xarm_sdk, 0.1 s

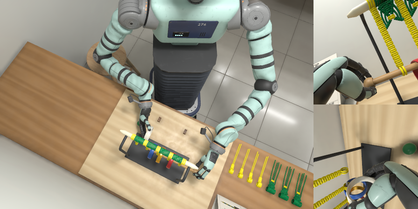R 485 -176 925, 91 31 27, 35 -25 -90, 65, tips 13 1 105, 17 78 105, 4 79 105. L 641 29 937, 43 -53 -73, -81 12 -57, 18, tips 13 -24 104, 19 -54 105, 3 -55 105. Base. Camera 659 -131 1895, -30 -1 -95, -1 100 0
right.set_servo_cartesian([485.5, -176.1, 924.7, -73.4, -19.6, -76.7])
right.set_gripper_position(686)
right.move_thumb(13.2, 0.7, 104.5)
right.move_index(17.2, 77.5, 105.4)
right.move_middle(4.3, 79.3, 105.2)
left.set_servo_cartesian([641.5, 29.0, 936.8, -142.0, -22.5, -115.1])
left.set_gripper_position(187)
left.move_thumb(12.8, -24.1, 104.3)
left.move_index(18.7, -54.3, 104.6)
left.move_middle(3.3, -54.7, 104.9)
base.move(0.0, 0.0, 0.0)

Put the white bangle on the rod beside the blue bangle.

right.set_servo_cartesian([503.9, -185.3, 924.7, -73.4, -19.6, -76.7])
right.set_gripper_position(530)
right.move_thumb(13.7, 12.8, 104.9)
right.move_index(17.4, 70.0, 105.6)
right.move_middle(4.6, 74.8, 105.2)
left.set_servo_cartesian([641.4, 29.0, 936.8, -142.0, -22.5, -115.1])
left.set_gripper_position(27)
left.move_thumb(13.5, -35.4, 101.2)
left.move_index(17.9, -46.2, 101.9)
left.move_middle(3.3, -51.1, 103.7)
base.move(0.2, -0.1, 0.0)
